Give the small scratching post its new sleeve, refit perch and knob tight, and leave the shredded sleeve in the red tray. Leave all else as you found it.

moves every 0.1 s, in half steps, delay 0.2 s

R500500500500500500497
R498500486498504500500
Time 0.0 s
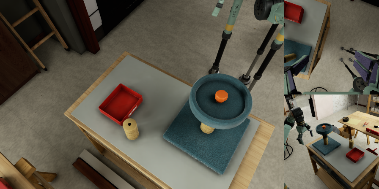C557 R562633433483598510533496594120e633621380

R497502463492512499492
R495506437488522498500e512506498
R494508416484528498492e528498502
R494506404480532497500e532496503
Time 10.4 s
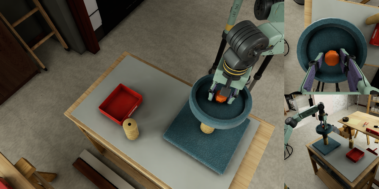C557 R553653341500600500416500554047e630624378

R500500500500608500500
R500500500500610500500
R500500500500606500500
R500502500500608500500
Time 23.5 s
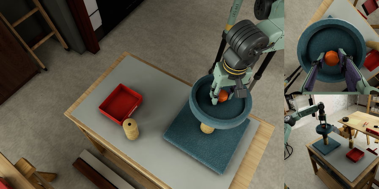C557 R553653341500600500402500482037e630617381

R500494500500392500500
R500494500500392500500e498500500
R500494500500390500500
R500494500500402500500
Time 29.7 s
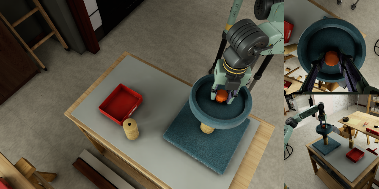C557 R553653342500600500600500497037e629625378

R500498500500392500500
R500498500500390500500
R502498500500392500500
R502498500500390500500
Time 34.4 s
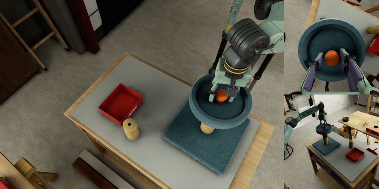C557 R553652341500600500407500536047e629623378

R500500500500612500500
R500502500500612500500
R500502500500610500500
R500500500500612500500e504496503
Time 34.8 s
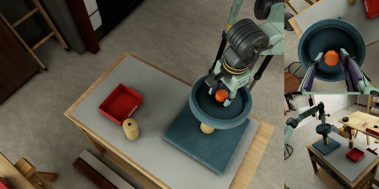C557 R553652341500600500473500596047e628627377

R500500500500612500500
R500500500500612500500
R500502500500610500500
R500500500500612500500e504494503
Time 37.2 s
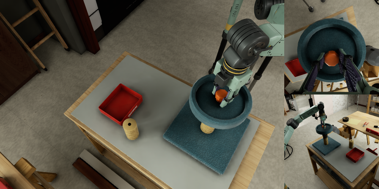C557 R553653342500600500554500416037e628629376

R500500500500414500500
R500500500500400500500e503484507
R500500500502396500500
R500500500500396500500
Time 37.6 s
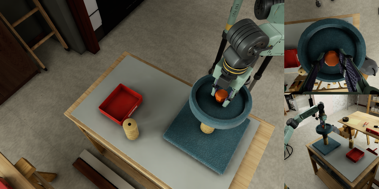C557 R553653342500600500580500440037e629627377

R500498500500396500500
R500498500500396500500
R500498500500396500500
R500498500500394500500
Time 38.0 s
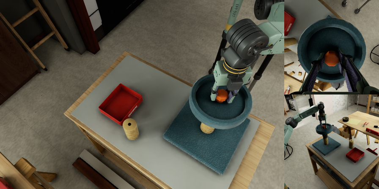C557 R553653342500600500599500513037e629624378

R502498500500396500500
R502498500500396500500
R502496500500396500500
R500496500500396500500
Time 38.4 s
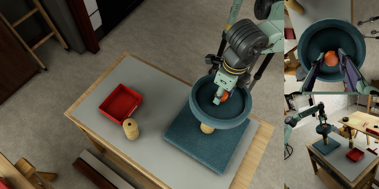C557 R553653342500600500562500579037e630621379

R500496500500394500500e502476514
R502496500500396500500e501484508
R502496500500396500500e500498500
R502496500500394500500
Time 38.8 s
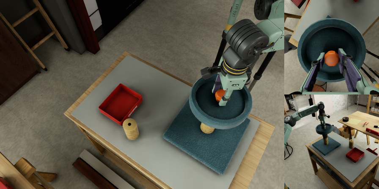C557 R553653341500600500480500598037e630617382

R500496502500408500500
R500496502500446500500
R500500500
hold
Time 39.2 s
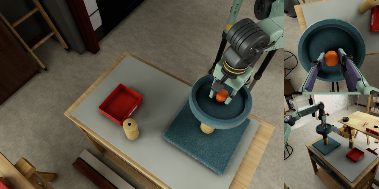C557 R553652342500600500424500565037e630616382

hold
hold
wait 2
R498480502
R495460507
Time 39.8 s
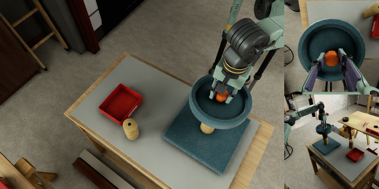C557 R553652342500600500420500560037e630615382

R480458523500504500500
R462468541500508500500e471498504
R445480561500512500500e462508498
R433492573500514500500
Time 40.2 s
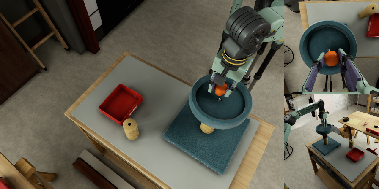C557 R549644346500600500422500563037e626613384

R427498580500516500500
R425502582500516500500
R427510580500516500500
R427520580500516500500
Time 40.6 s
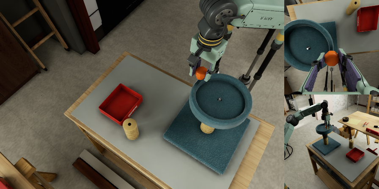C557 R536643361500600500428500570037e619613385

R430534577500516500500
R432544575502518502500
R437554570502518502500
R440560564500516500500
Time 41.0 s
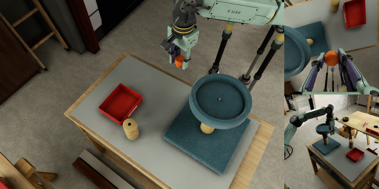C557 R520649378501600500438501578037e607614387

R442566562500516500500
R445572561500516502500
R449576555500516502500
R452580553502516500500
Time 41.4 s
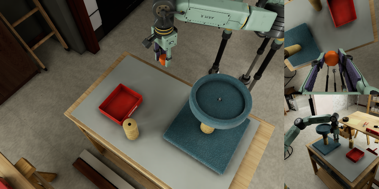C557 R507663393501600500448501586037e597620389

R452584553502516500500
R452584551500514502500
R452582551500514502500
R454582552500516502500
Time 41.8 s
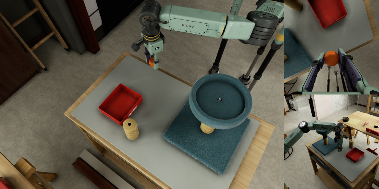C557 R496683406501600500460500592037e584630391

R454588552500516500500
R457586546500514500500
R464584539500512502500
R471582530500510502500
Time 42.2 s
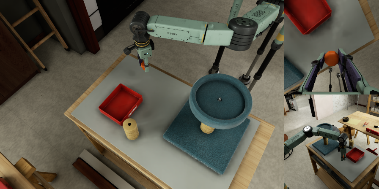C557 R487699416501600500469500595037e576637394

R485570518
R495560505
R500544500
R500528500500500500519
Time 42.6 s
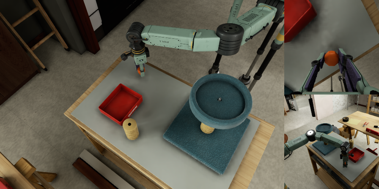C557 R482716421501600500475500597037e569647398

R500514500
R500504500
hold
hold
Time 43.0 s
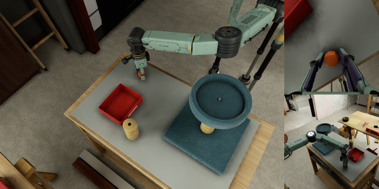C557 R482721421500600500475500597047e568650398

hold
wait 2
R500476500
R500452498
R505438495500498502500
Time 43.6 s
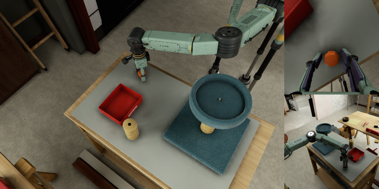C557 R482721421500600500475500597056e569650398

R512436488499498504497
R526430474495494509500
R541424458492490513497
R548422449491488517500
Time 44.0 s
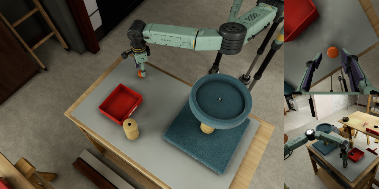C557 R484707419498600499473500596053e574641395

R550426447491488517500
R552428447491488517500e583470462
R555426445489488517497e584484462
R553428445489488517500e578498465
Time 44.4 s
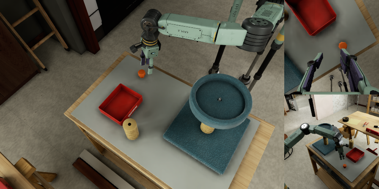C557 R493693410487599492466503594052e587632388

R551426443489486519500e577500469
R553426443491486519500e578490477
R553428445491488517497e577482485
R553430445489488517500e571500484
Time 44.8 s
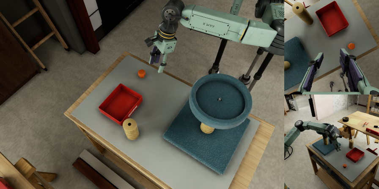C557 R504677398474595483456504590049e605630380

R553430441489486517500e569508486
R555434441489486517500e572500492
R557434440489488519497e579492498
R557440440489488519500e581494500
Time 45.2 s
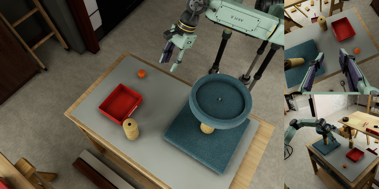C557 R517659384462588472446504584046e626629376

R562444434489486519500e583500502
R562456434489486519500
R562466434491488517500
R550480449492490513500
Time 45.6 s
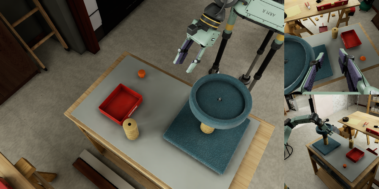C557 R528647372454581462439502579043e639629376

R536490463495494509500
R517500482497496504500
hold
hold
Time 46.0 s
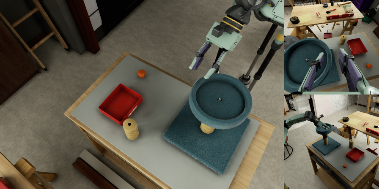C557 R540642360449573455433500574043e654633377

hold
hold
hold
hold
R498516498
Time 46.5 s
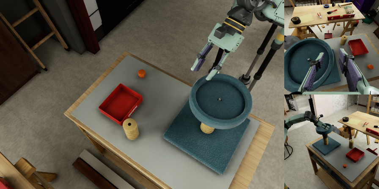C557 R540642360449573454433500574043e654633377

R497532495
R495542495
R494544497
R495540495
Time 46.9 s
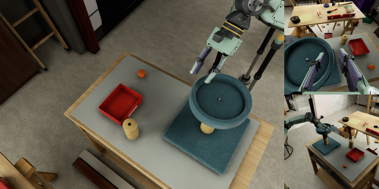C557 R539647359449573454433500574043e654634377

R497530495
R498518498
hold
hold
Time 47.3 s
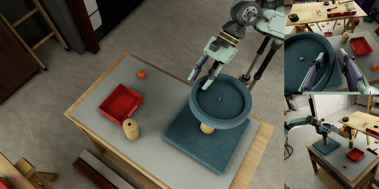C557 R538655358449573454433500574043e655638376

R500500500500502500460
R500500500500502500460
R500500500500500500460
R500500500500500500463
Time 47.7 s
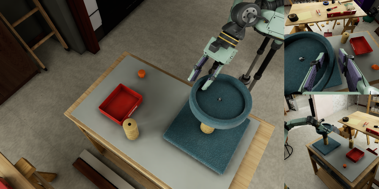C557 R538655358449573454433500574040e655639376

hold
hold
hold
hold
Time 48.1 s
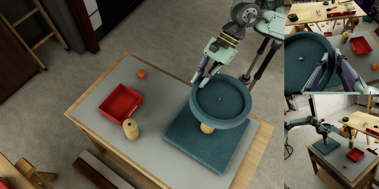C557 R538655358449573454433500574016e655639376

hold
hold
R500482500
R500464500
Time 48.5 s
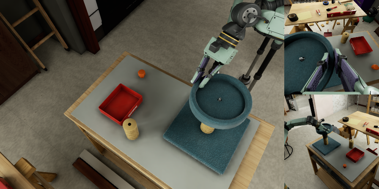C557 R538655358449573454433500574016e655639376

R500448500
R498444502
R500452500
R502464500
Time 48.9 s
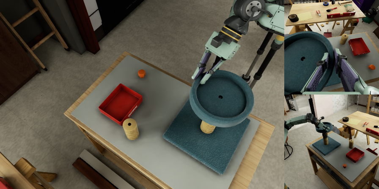C557 R538646358449573455433499574016e653634376

R502478500
hold
hold
R500498500
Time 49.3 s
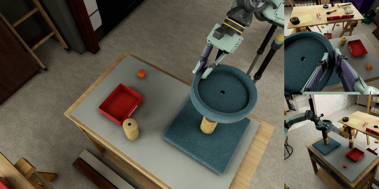C557 R539641359449573455433499574016e653632377

R499496504496500497500
R489490521496502497500
R476484541496504497500
R460480565496508497500e458478500
R449484581496512497500
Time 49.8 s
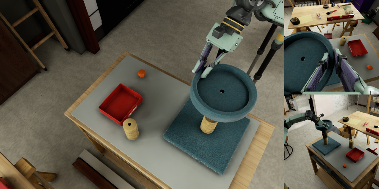C557 R538641360449573455434499575016e652631377

R444502589496514497500
R444518589496516497500
R449540581498516500500
R455556574498514500500
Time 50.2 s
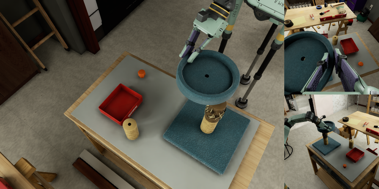C557 R527639376446573458439501580016e641626377

R462570565498514498500
R465580559498514498500
R470588552498512498500
R473590545496512497500
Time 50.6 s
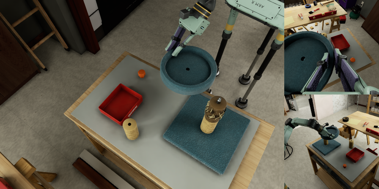C557 R517651393442573464448502586016e632628376

R476594541496512497500
R478592539498512498500
R478594539498510498500
R478594537498510498500
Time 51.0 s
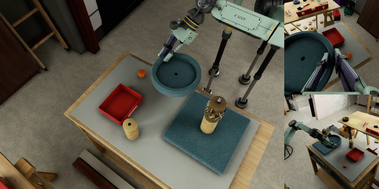C557 R511671403440573469457503590016e624635374

R481598536498510498500
R483598530496508499500
R489598521496506499500
R494590513
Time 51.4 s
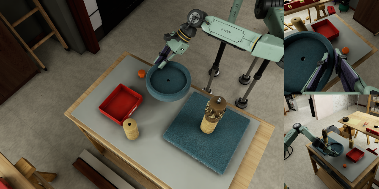C557 R505695412438574474465503594016e615647373

R499572504
R500550500
R500534498
R500524500500500500524
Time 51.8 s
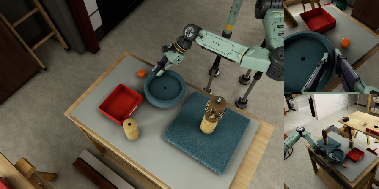C557 R504712414437574475467503594016e612656373

R502512500
R502504498
hold
hold
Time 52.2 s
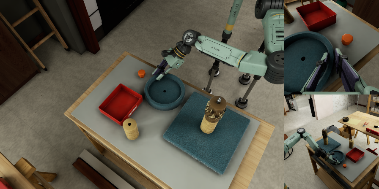C557 R504717414437573476467502594023e612660372

hold
hold
hold
R504476503
R510450503
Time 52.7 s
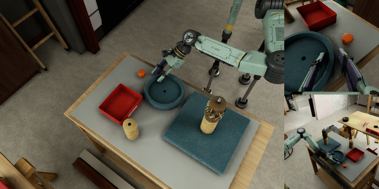C557 R504717414437574475467503594040e612660372

R516434500500498500500
R521434493500496500507
R538434475502492498500
R555434456503486496512e565454496
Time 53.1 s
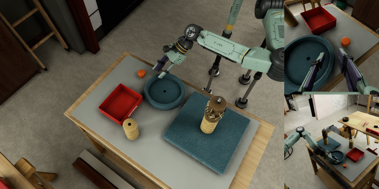C557 R506708415437574475466503594040e614655372

R565436441503482496500e579456498
R568442437505482497510e583466502
R571444434505480497500
R571446432503480496509
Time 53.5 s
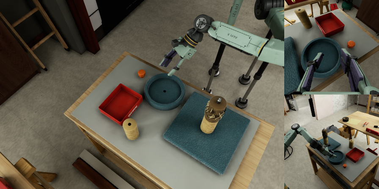C557 R517694406441575471458502591054e627646372

R571446434503480496500
R569444431505480497508
R567446429505478497500
R568446425503478496510
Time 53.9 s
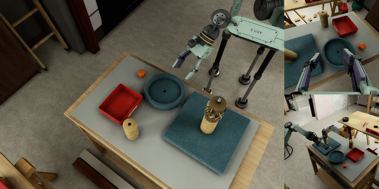C557 R534681390448577464444501583067e649640374

R562446422503478494500
R557446417505478495511
R549448414505478497500
R542452409503478496500
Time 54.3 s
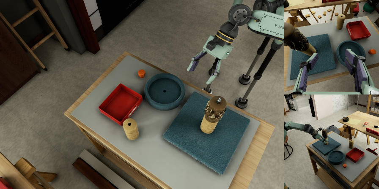C557 R548669374456580459432500573080e662636378

R528456405503478496500
R518462408503480496500
R507474426503484496500
R500484447500488498500
